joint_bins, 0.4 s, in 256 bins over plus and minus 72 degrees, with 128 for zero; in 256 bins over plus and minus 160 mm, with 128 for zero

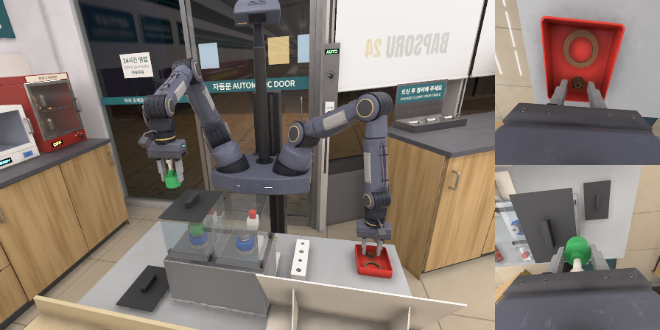R joints -24 34 -20 74 -9 76 9, 539 -173 1119, 0 0 -100, 0 -100 0, 47. L joints 42 49 -10 104 -24 13 -25, 322 471 749, 0 0 -100, 0 -100 0, 39. Torso joints 576. Base. Camera 1234 289 1460, -89 -27 -37, -26 96 -7

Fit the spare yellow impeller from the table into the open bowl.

128 128 128 128 128 128 128 75 122 117 126 138 126 130 128 101 128 128 128 128
